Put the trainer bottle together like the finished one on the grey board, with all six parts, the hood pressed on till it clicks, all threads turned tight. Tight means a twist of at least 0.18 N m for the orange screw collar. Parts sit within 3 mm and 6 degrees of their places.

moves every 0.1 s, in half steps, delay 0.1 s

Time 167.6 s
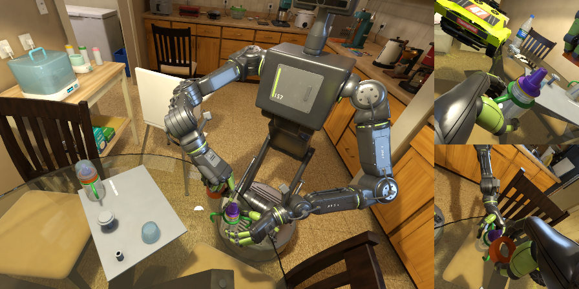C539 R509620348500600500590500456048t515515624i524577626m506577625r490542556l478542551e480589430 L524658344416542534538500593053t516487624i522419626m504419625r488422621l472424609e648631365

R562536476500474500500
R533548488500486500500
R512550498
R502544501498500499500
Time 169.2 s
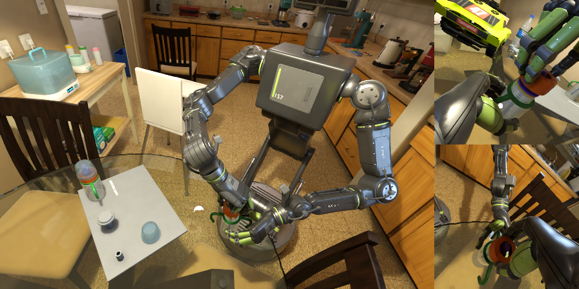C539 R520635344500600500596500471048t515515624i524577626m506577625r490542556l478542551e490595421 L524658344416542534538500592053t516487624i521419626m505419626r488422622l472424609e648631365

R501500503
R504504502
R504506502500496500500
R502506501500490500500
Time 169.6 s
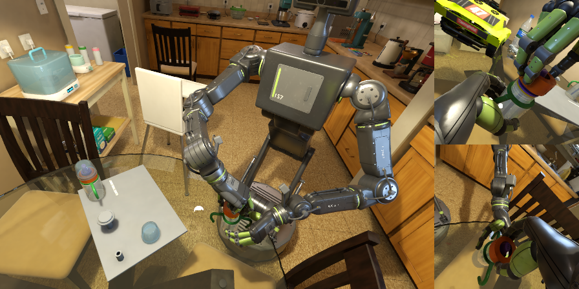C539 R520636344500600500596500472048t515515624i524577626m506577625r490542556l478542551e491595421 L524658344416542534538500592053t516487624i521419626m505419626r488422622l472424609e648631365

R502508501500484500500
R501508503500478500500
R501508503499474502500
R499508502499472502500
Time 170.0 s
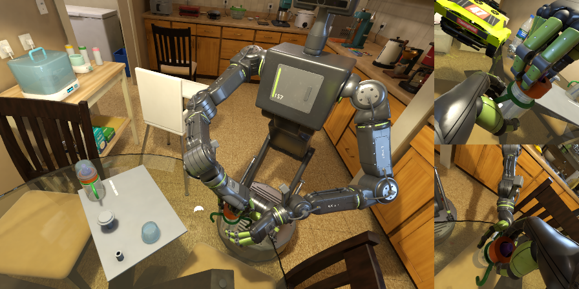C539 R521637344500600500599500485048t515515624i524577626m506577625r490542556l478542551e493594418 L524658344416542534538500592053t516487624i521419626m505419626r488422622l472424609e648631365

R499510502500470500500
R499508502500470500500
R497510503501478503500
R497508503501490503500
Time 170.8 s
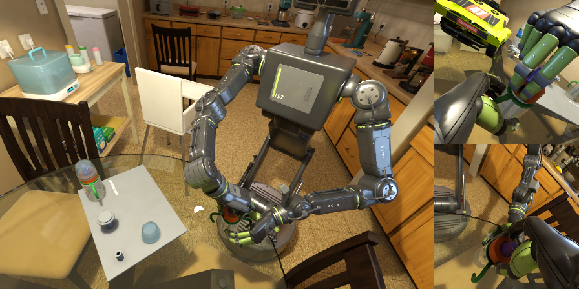C539 R521641343500600500600500510048t515515624i524578626m506577625r490542556l478542551e501591411 L524658344416542534538500593053t516487624i521419626m505419626r488422622l472424609e648631366

R497502503
hold
hold
R497502503500520500500e477508518
R497502503500542500500
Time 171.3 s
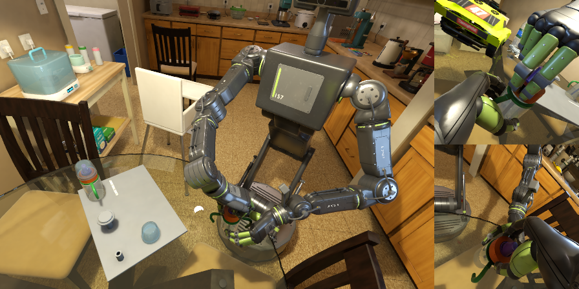C539 R521641343500600500600500508048t515515624i524577626m506577625r490542556l478542551e501591411 L524658344416542534538500593053t516487624i521419626m505419626r488422622l472424609e648631366

R497502503500568500500
R498502504500588500500m500489497r500501500
R498502504500598500500
R500502504498600499500
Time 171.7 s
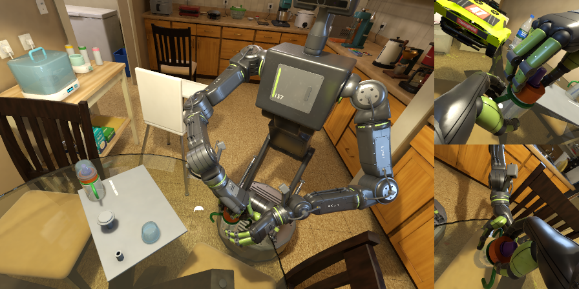C539 R521641343499600500589501455048t515515624i524577626m506577625r490543556l478542551e490598422 L524658344416542534538500592053t516487624i521419626m505419626r488422622l472424609e648631365

R500500504498596499500e476534557
R500500504499594497500
R501500503499596497500
R501500503501598498500
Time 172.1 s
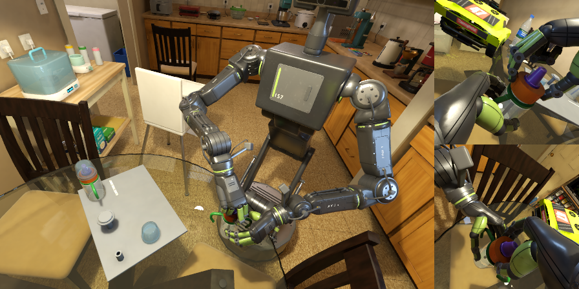C539 R520641343499600500538500407048t515515624i524577626m506577625r490543556l478542551e484604434 L524658344416542534538500592053t516487624i521419626m505419626r488422622l472424609e648631365

R501500503500598500500
R502500501500600500500
R502500501498600499500e550520460
R500500500498598499500
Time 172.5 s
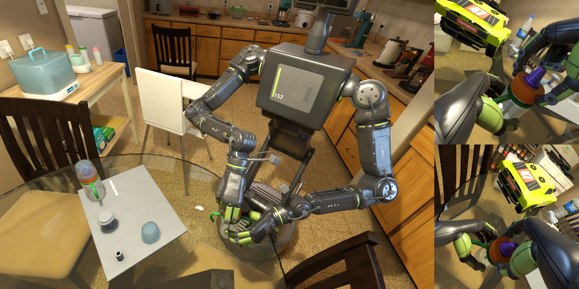C539 R520642343500600500465500406048t515514624i524577626m506577625r490543556l478542551e490610432 L524658344416542534538501592053t516487624i521419626m505419626r488422622l472424609e648631365

R500498500500598500500t502518497
R500498500500594500500
R500498500500562500500e546496463
R501498503
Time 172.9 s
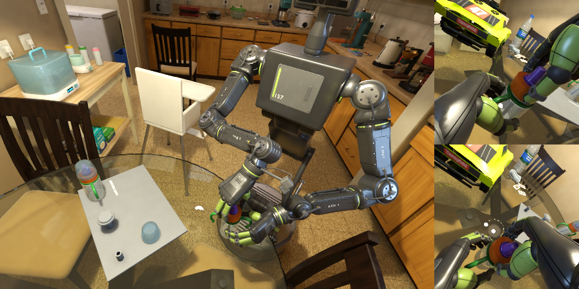C539 R521642343500600500414500450048t514514624i524576626m506576625r490543556l478542551e504613422 L524658344416542534538500592053t516487624i521419626m505419626r488422622l472424609e648631365

R499498502500504500500
hold
R501498503t502515499i499493499m500492498
R501498503500498500500t501506500i500497500m500497500
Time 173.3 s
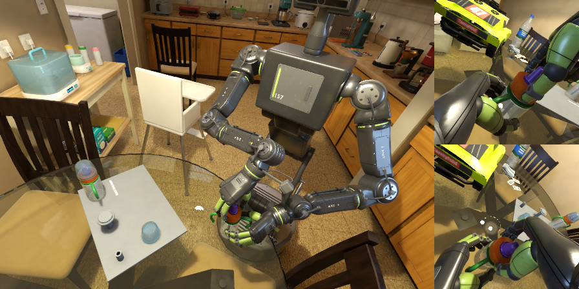C539 R521642343500600500411500454048t514514624i524576626m506576625r490543556l478542551e506612420 L524658344416542534538500592053t516487624i521419626m505419626r488422622l472424609e648631365

R499498502500496500500t500499500i500501500m500501500
R499498502500486500500t500497500i500503500m500503500
R501500503500470500500t500496500i500505500m500505500
R501500503500444500500t500494500i500508500m500509500r500499502l500499501
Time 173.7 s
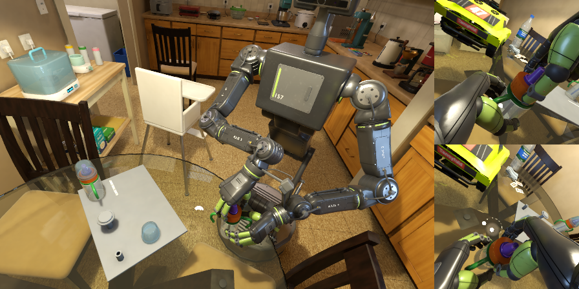C539 R521642343500600500415500447053t515511624i524578626m506578625r490543556l478542551e505612421 L524658344416542534538500592053t516487624i521419626m505419626r488422622l472424609e648631365

R500498504500418500500t500497500m500507500r500498506l501498505
R498498504500406500500t500499500m500504500r500499504l501498504e432486552
R500498504498404499500i500501500r500497504l501498504
R501496503498404499500r500498504l500499505
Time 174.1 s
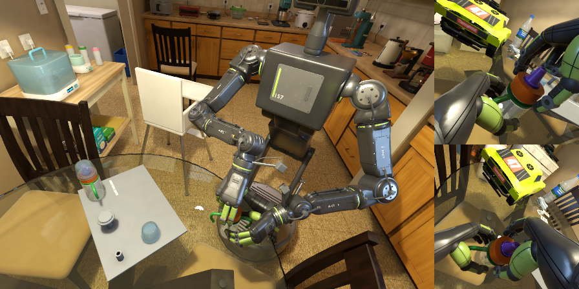C539 R521642343499600501461501408063t515507624i524586626m506586625r490541560l478540555e494611429 L524658344416542534538500592053t516487624i521419626m505419626r488422622l472424609e648631365

R499496502498404499500
R497498501498406499500
R497498501498408499500r500501502
R497496501500410500500
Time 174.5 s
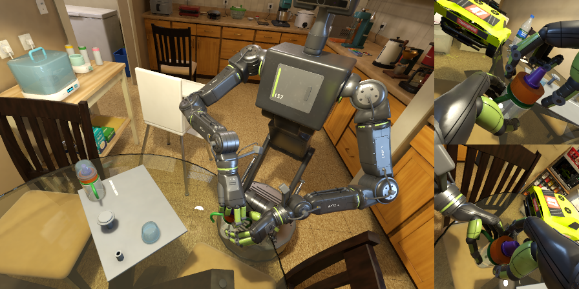C539 R521642344499600500533501405063t515508624i524586626m506586625r490539564l478539559e484605435 L524658344416542534538501592053t516487624i521419626m505419626r488422622l472424609e648631365

R497496501500410500500 Li500515498m499509498
R500496500500408500500l501500500
R500498500500406500500
R500498500500404500500
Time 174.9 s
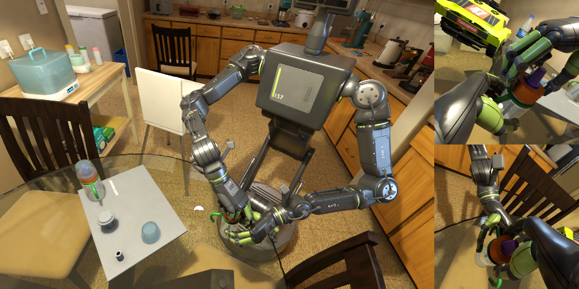C539 R520642343499600500585501448063t515508624i524586626m506586625r490540566l479539559e486600428 L524658344416542534538500593053t516487624i522419626m504419625r488422622l472424609e648631365

R499498502500404500500
R499498502498432499500
R499498502500470500500
R498498504
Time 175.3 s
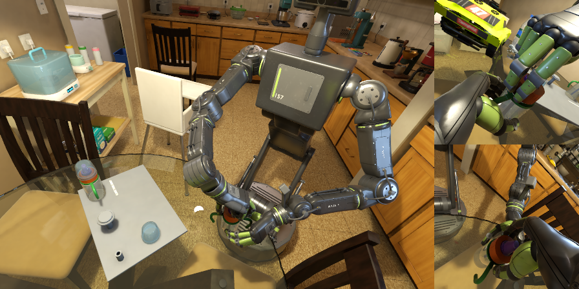C539 R521642343501600500600499503063t515508624i524586626m506586625r490540566l479539559e498592413 L524658344416542534538500592053t516487624i522419626m504419625r488422622l472424609e648631366

hold
hold
hold
R499500502
R499500502
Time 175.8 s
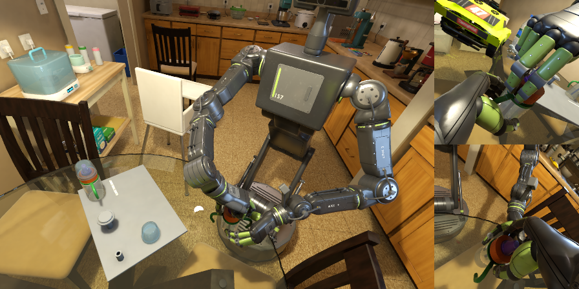C539 R521642343500600500600500504063t515508624i524586626m506586625r490540566l479539559e500592412 L524658344416542534538500592053t516487624i522419626m504419625r488422622l472424609e648631366

R499500502
hold
hold
R503498503498502499500t500502500i500499500m500498500
R503498503498506499500t500512500i500489500m500488500
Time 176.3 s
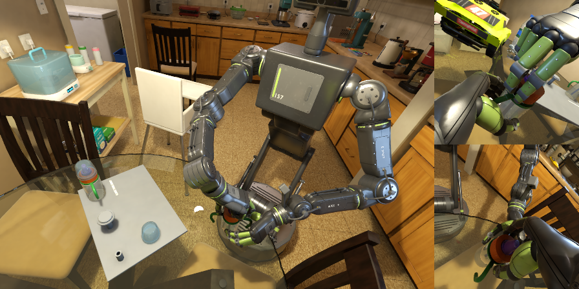C539 R521642343500600500600500504063t515508624i524586626m506586625r490540566l479539559e500592412 L524658344416542534538500592053t516487624i522419626m504419625r488422622l472424609e648631366

R500498504500510500500m500488500
R500498504500514500500t500511500i500489500m500488500
R501498503500524500500t501501499i500499499m500499499
R499498502500538500500t502509499i499497499m500496498r500500499l500500499
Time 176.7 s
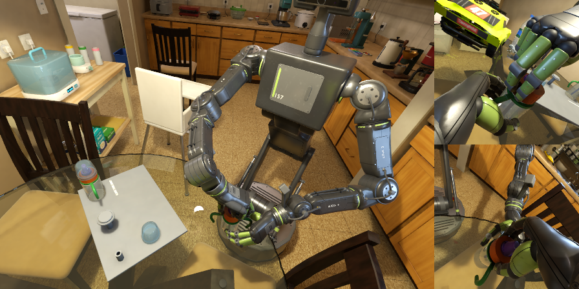C539 R521642343500600500600500494049t514514625i524577626m506577626r490540566l479539559e497593414 L524658344416542534538500592053t516487624i522419626m504419625r488422622l472424609e648631366

R498498504500562500500t503516498i499494499m500494498r500500497l500500497
R500496504498582499500t502518497i499492499m500492498l501500497e448530567
R500496504499590497500t502518497i499490499m500490498r500500497
R503498503499592497500t502518497r500500497l501501497
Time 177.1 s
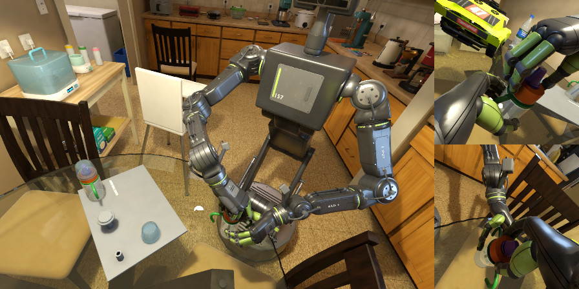C539 R521642343499600500584501446048t514515624i524578625m506578625r490540563l479539557e489599425 L524658344416542534538500592053t516487624i522419626m504419625r488422622l472424609e648631365

R503496503499592497500
R503496503499590497500r500500497
R504498502500590500500r500501497l500500498
R504496502500592500500
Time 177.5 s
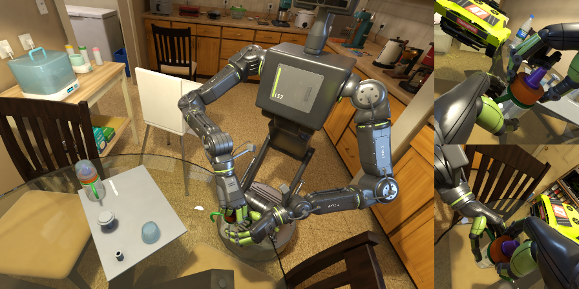C539 R521643344500600500531500405047t514515624i524578626m506578625r490540560l479540554e483603435 L524658344416542535538500592053t516487624i522419626m504419625r488422622l472424609e648631366

R504496500500592500500
R503496499500594500500r500501498l500501498
R503496499500594500500
R501496498500592500500e557512448
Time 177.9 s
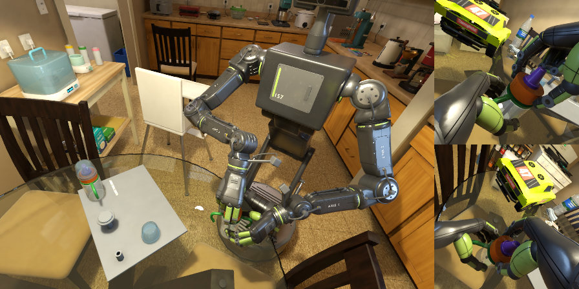C539 R521643344500600500462500407047t514515624i524578626m506578625r490541557l479540552e489609432 L524658344416542534538500592053t516487624i522419626m504419625r488422622l472424609e648631365

R500496500502592501500t504518497r499501499l500501499
R500496500502590501500
R500496500501558503500
R502496501501522503500
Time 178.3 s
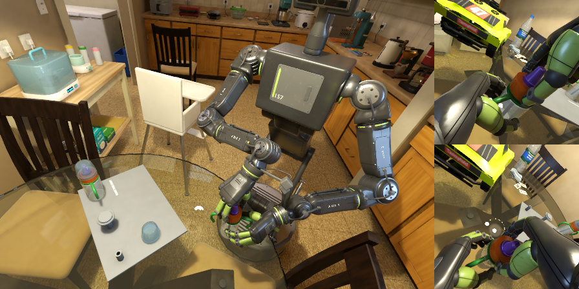C539 R521643343501600500414500450047t515515624i524577626m506577625r490542556l478542551e503612422 L524658343416542534538500592053t516487624i521419626m504419625r488422622l472424609e648631365

hold
R499496502
Rt502515498i499492499m500492498r500501500
Rt501506500i500497500m500497500
R501496503500496500500t500499500i500501500m500501500r500499500
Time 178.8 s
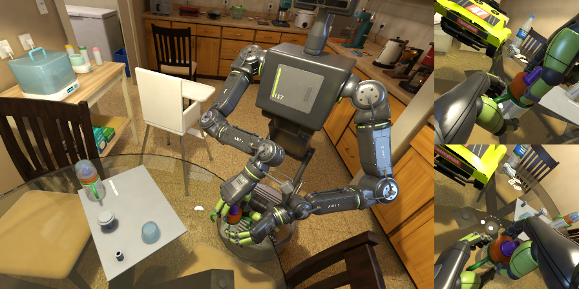C539 R521643344500600500412500453048t515515624i524577626m506577625r490542556l478542551e505611420 L524658343416542534538500592053t516487624i521419626m504419625r488423622l472424609e648631365

R501496503500484500500t500497500i500503500m500503500r500499500
R499496502500470500500t500496500i500505500m500505500
R498498504500446500500t500493500i500507500m500507500r500499502l500499501e453492530
R500500504500420500500t500496500r500499506l501498505
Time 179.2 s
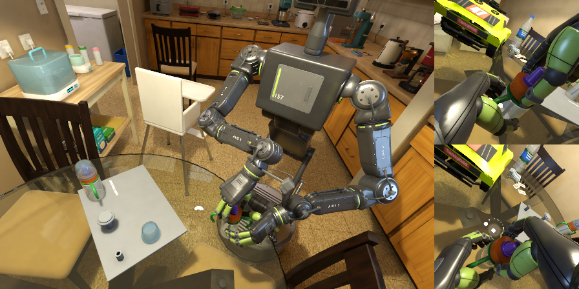C539 R521642343500600500418500443054t515512624i524580626m506581626r490542556l478542551e503611421 L524658344416542534538500592053t516487624i522419626m504419625r488422622l472424609e648631365

R500500504500406500500i499503500m500503500r500499505l500499504
R500500504500404500500l500500505
R500498504498404499500r500500502l500499504
R498498504498404499500r500500502l501499504
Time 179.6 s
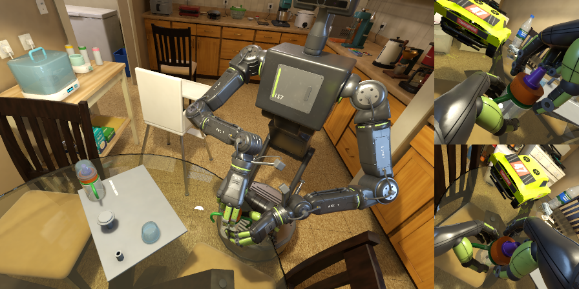C539 R521643343499600501470501405063t515508624i524586626m506586626r490541561l478540555e490608431 L524658344416542534538500592053t516487624i522419626m504419625r488423622l472424609e648631365

R497498503500406500500r500500502
R499498502500408500500r500500502e479462498
R497500501499410497500r500500502
R497498501499412497500r500500502
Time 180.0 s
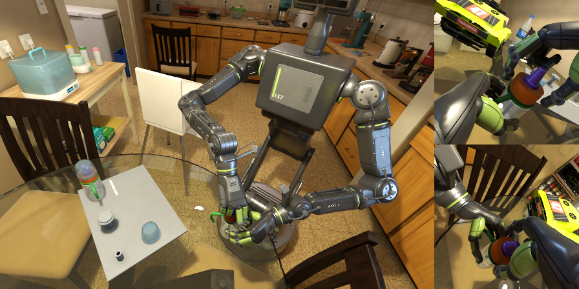C539 R521642344498600501540501408063t515508624i523586626m506586626r490540564l479539559e483602434 L524658344416542534538500593053t516487624i522419626m504419625r488423622l472424609e648631365

R499498502500410500500
R497498501500406500500r500500501e537470438
R498500499500406500500
R498498499499404502500
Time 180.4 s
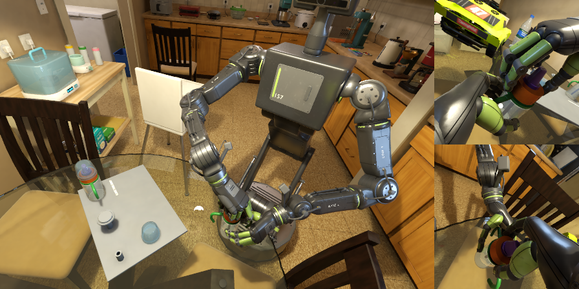C539 R521643344500600500589501455063t515508624i523586626m506586626r490540566l479539559e487597425 L524658344416542534538500593053t516487624i522419626m504419625r488423622l472424609e648631365

R501498503500428500500
R503496503500468500500
R498498504
hold
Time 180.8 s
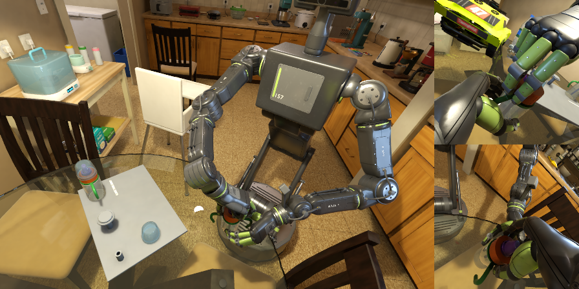C539 R521642343500600500600500503063t515508624i523586626m506586626r490540566l479539559e499591412 L524658344416542534538500592053t516487624i522419626m504419625r488423622l472424609e648631366

hold
hold
R501498503500502500500t500507500i500495500m500493500
R499498502500504500500t500512500i500490500m500488500
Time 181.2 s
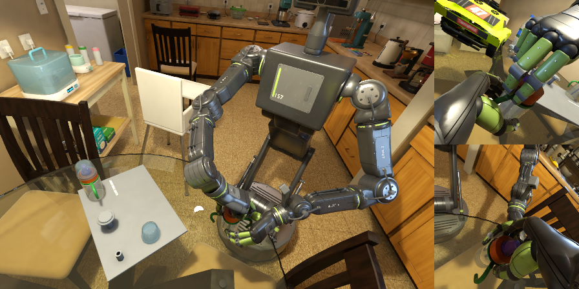C539 R521642343500600500600500503063t515508624i523586626m506586626r490540566l479539559e499591412 L524658344416542534538500592053t516487624i522419626m504419625r488423622l472424609e648631366

R499498502500508500500i500490500m500488500
R501498503500514500500t500505500i500489500m500498500
R500498504498526499500t501505499i500500499m500497498
R498498504498540499500t502512498i500498499m500495498r500500497l500500498
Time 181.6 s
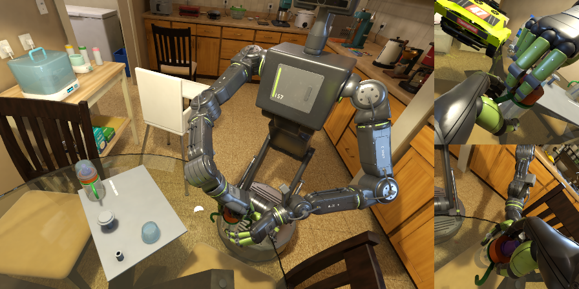C539 R521642343500600500600500495050t514513625i524577626m506578626r490540566l479539559e497592414 L524658344416542534538500592053t516487624i522419626m504419625r488423622l472424609e648631366

R498500504500564500500t503519497i499496498m500492497l501500497e449518552
R501498503500584500500t502517498i499493499r500500497 Lt498474495i498515497m501508498r501503500
R502498505499590497500t502518497i499491499m499489498r500500497l501501497
R505498504499588497500r500500497
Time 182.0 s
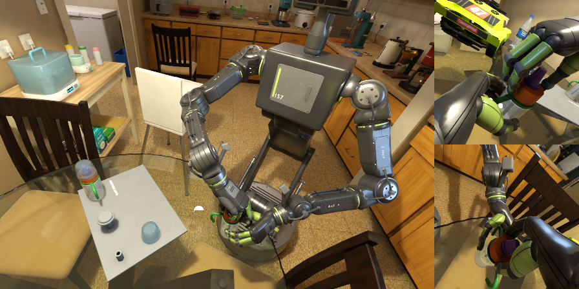C539 R521643343499600500584501446048t515516624i524579625m506578625r490540563l479539556e487596425 L524658344416542534538500592053t516488624i521419625m504420625r488422622l472424609e648631365

R505496504499586497500l500500498e478518541
R503496503499584497500r500501497l500500498
R504498502500586500500
R504498502500588500500r500501497l500501498
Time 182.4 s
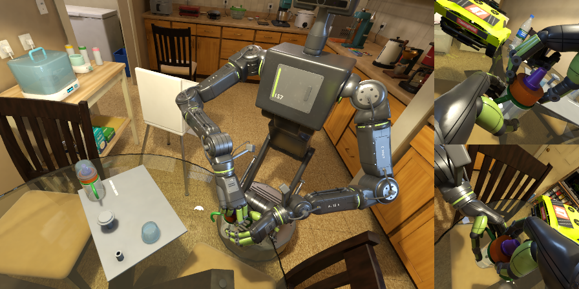C539 R521643344500600500534500406048t514516624i524579625m506578626r490541559l479540554e481599434 L524658344416542535538500592053t515488624i521420625m505420625r488422622l472424609e648631365

R503498499500592500500
R503498499500594500500
R503496499500596500500r500501499l500501499
R501496498500598500500e559516447
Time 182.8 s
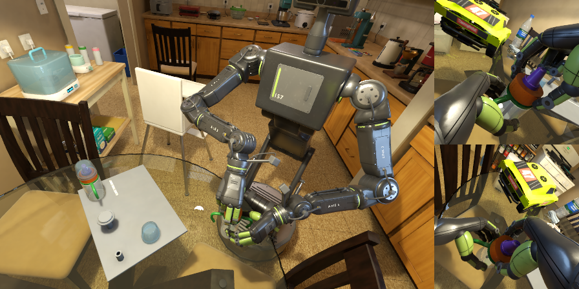C539 R521643344500600500465500406048t514516624i524579625m505578626r490541557l478541552e486604432 L524658344416542534538500592053t515488624i521420625m505420625r488423622l472424609e648631365

R499498497500598500500
R498496499502596501500r499501499
R500496500502578501500
R502496501501540503500
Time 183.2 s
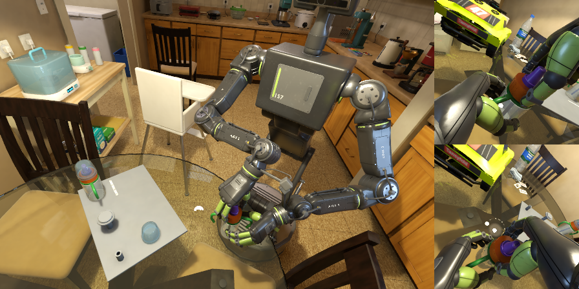C539 R521643343501600500413501452048t514515624i524578625m505577626r490542556l478541551e500608421 L524658343416542534538500593053t516488624i521419625m505420625r488423622l472424609e648631365

hold
R498496504502502501500
hold
Rt501510499i500496500m500495499
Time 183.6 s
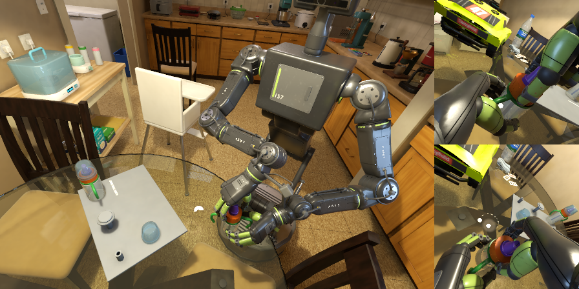C539 R521643344500600500408500461048t514515624i524578625m505577626r490543556l478542551e505608418 L524658343416542534538500592053t516488624i521419625m505420625r488423622l472424609e648631365

R500496500500498500500t500501500i500499500m500499500
R500496500500490500500t500498500i500502500m500502500
R501496503500480500500t500496500i500504500m500504500e478494510
R500498504500458500500t500494500i500507500m500508500r500499502l500500502
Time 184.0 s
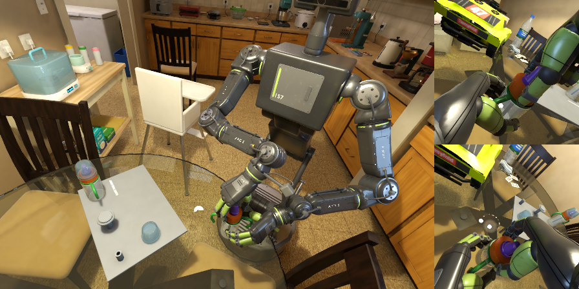C539 R521643343500600500410500456052t514513624i524579625m505579626r490543556l478542551e504608418 L524658343416542534538500592053t516488624i521419625m505420625r488423622l472424609e648631365

R498500504500424500500t501495500m501508500r500499504 Li500514498m500507499
R498498504500402500500t501497500i500503500m501504500l501498505
R499498506500394500500t501500500r500499506l500499503e428478556
R502498505498396499500l501497504
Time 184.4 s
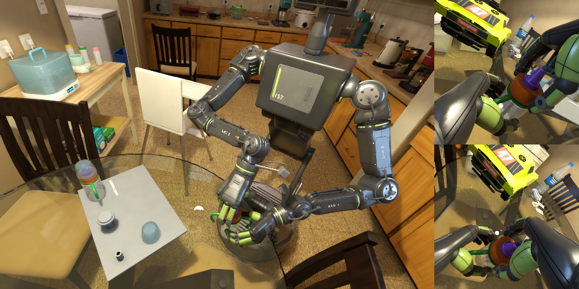C539 R521643343499600501450501413063t515508624i524585626m506587626r490541560l478540555e493607426 L524658344416542534538500593053t516488624i521419625m505419625r488423622l472424609e648631365

R500498504498398499500r500499505
R500500504498402499500r500500502l501499503e459460524
R501500503498410499500r500500502e465438505
R499498502499416497500e477430488
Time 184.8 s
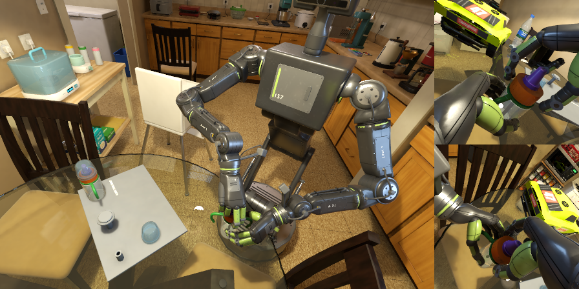C539 R521643344499600500524501403062t515508624i524585626m506586626r490540565l479538558e481599434 L524658344416542534538500593053t516488624i521419625m505419625r488423622l472424609e648631365

R496498500501422498500
R496498500500424500500
R499498502500424500500
R500498500500416500500
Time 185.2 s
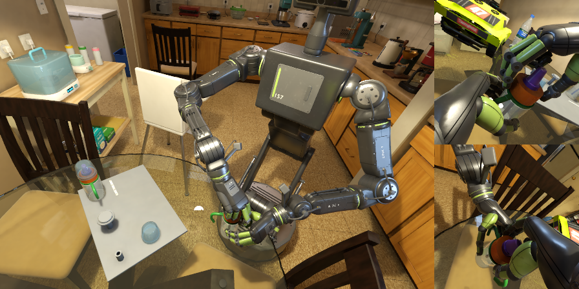C539 R521643344499600500574501433062t515508624i524585626m506586626r490540566l479539559e480591430 L524658344416542534538500593053t516488624i521419625m505419625r488423622l472424609e648631365

R498498499500406500500
R498498499498410499500e569478425
R499498502500420500500
R499498502499428502500e583462427
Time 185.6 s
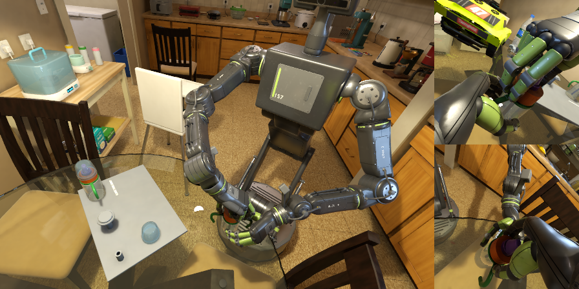C539 R521643343500600500600500493062t515508624i524585626m506586626r490540566l479539559e492589417 L524658344416542534538500593053t516488624i521419625m505419625r488423622l472424609e648631365

R501498503499454502500
R497496501499484502500
hold
hold
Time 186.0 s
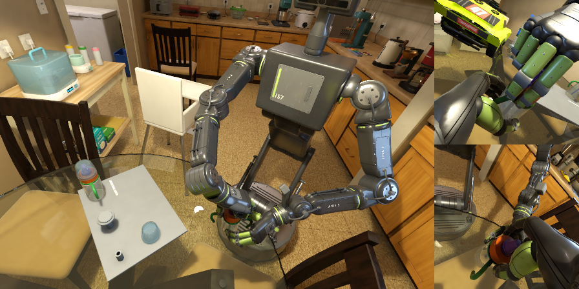C539 R521643343500600500598500521062t515508624i524585626m506586626r490540566l479539559e504584407 L524658344416542534538500592053t516488624i521419625m505419625r488423622l472424609e648631365

hold
hold
R500498504500502500500t500511500i500490500m500489500
R502498505500504500500t500512500i500488500m500488500
R500498504500508500500t500512500i500488500m500487500
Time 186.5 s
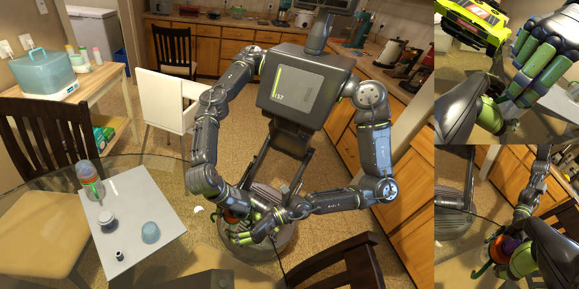C539 R521643343500600500598500520059t515510624i524583626m506584626r490540566l479539559e504584407 L524658344416542534538500592053t516488624i521419625m505419625r488423622l472424609e648631365

R500498504500514500500t500504500i500498500m500498499
R500498504500526500500t502518497i499494499m500493497r500500498l500501498
R498498504500540500500t503532492i498488497m499487495r500500497l501500497
R500498504498558499500t504534491i498485497m499485495l501501497
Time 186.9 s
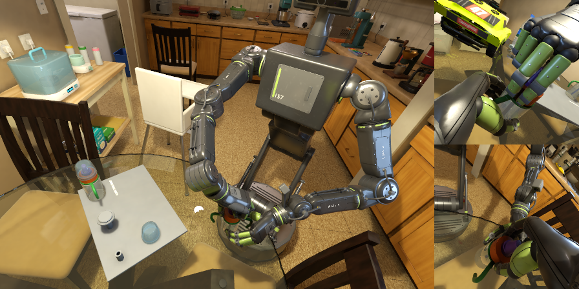C539 R521643343500600500600500508049t514514625i524578626m507578626r490540566l479539559e499586411 L524658344416542534538500592053t516488624i521419625m505419625r488422622l472424609e648631365

R502498505498576499500t504535490i498481496m499481495r500500497l501501497e429512565
R502498505499584497500r500500497
R503498503499584497500l500500498e446488555
R503498503501580498500r500500497l500500498
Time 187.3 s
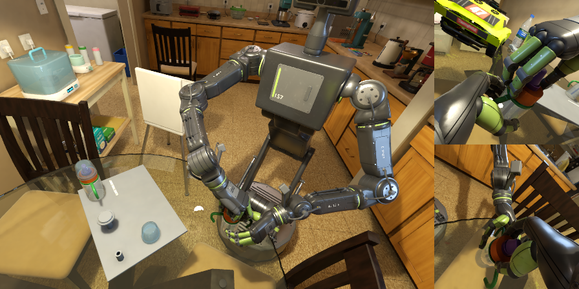C539 R521643344499600500590501457046t515516624i524578625m505578625r490541562l479540555e484588424 L524658344416542535538500592053t515488624i521419625m505419625r488422622l472424609e648631365

R503498503501576498500 Lt500474495r500503499
R503498503498566499500r500501497l500501498
R503498503498554499500
R503498503500546500500
